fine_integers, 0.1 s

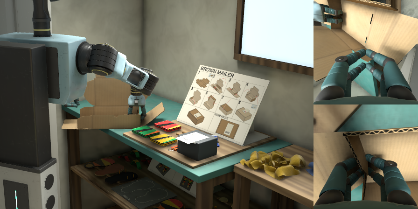R 567 -156 867, 1 -1 -100, -38 92 -1, 0, tips 18 -8 131, 19 5 129, -19 6 130, -19 -7 131. L 469 128 948, 48 -49 -73, -50 53 -68, 0, tips 18 6 131, 19 -6 131, -19 -6 131, -19 7 131. Base. Camera -1336 -968 1561, 90 34 -28, 35 -93 2
56679,-15562,86746,-6082,30730,-123,0,1810,-811,13063,1857,548,12948,-1857,612,12997,-1857,-738,13087,46877,12794,94843,-10036,24925,-9854,0,1826,594,13090,1857,-643,13107,-1857,-607,13070,-1857,675,13053,0,0,0

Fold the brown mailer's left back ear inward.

56536,-15293,85418,-6100,30810,-11,0,1854,390,12558,1857,-843,12260,-1857,-714,12369,-1857,966,12290,50366,15075,92511,-10340,24734,-9776,0,1825,258,12938,1857,-164,12833,-1857,-178,12908,-1857,376,12854,1,0,0
